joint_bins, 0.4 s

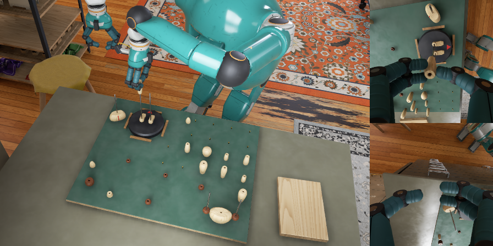R joints 116 91 -76 122 108 -90 -72, 422 -269 192, 0 0 -100, -64 76 0, 24, tips 0 -21 130, 12 20 130, -12 20 131. L joints 123 40 -70 96 -82 97 -76, 473 -10 209, 7 2 -100, -94 -34 -8, 10, tips 0 15 129, 12 -13 130, -12 -13 130. Torso joints 389. Base. Camera 1025 646 990, -51 -42 -75, -68 73 5

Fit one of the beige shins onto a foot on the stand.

128 128 128 128 128 128 128 49 128 128 128 128 128 128 128 128 128 117 127 122 134 117 119 131 0 128 127 127 128 128 128 128 127 129 128 128 128 128
